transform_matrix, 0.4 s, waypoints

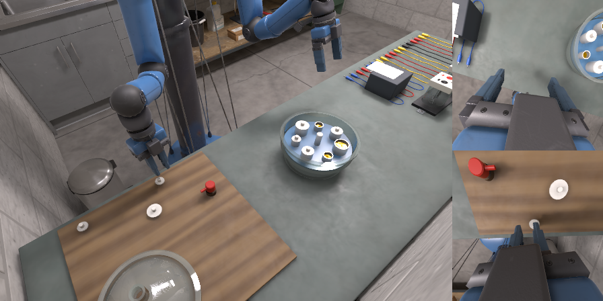R 368 -428 78, 17 0 -99, -3 -100 -1, 24. L 508 209 184, 39 0 -92, 0 -100 0, 94. Base. Camera 850 -601 663, -49 44 -75, 71 70 -5
right matrix: 0.985 -0.026 0.172 0.368 -0.027 -1.000 0.005 -0.428 0.171 -0.009 -0.985 0.078; gripper: 0.024
left matrix: 0.921 -0.001 0.390 0.508 -0.001 -1.000 0.000 0.209 0.390 0.000 -0.921 0.184; gripper: 0.094
base: 0.000 0.000 0.000

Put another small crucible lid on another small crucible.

right matrix: 0.985 -0.034 0.170 0.359 -0.033 -0.999 -0.005 -0.443 0.170 0.000 -0.985 0.076
left matrix: 0.921 0.000 0.389 0.508 -0.001 -1.000 0.001 0.209 0.389 -0.001 -0.921 0.184
